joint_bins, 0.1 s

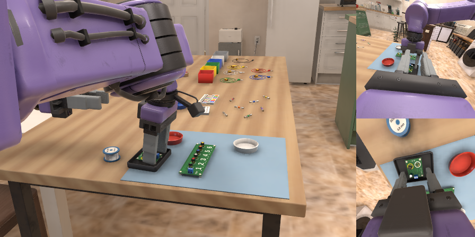R joints 84 4 69 30 89 86 86, 658 -95 25, -3 15 -99, 100 4 -2, 53. L joints 92 24 46 64 68 -67 65, 630 21 147, 17 -99 -3, -99 -17 0, 30. Torso joints 742. Camera 30 -427 376, 86 37 -36, 39 -92 -3

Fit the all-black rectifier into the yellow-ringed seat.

133 131 128 135 127 131 130 157 128 128 128 128 128 128 128 81 128
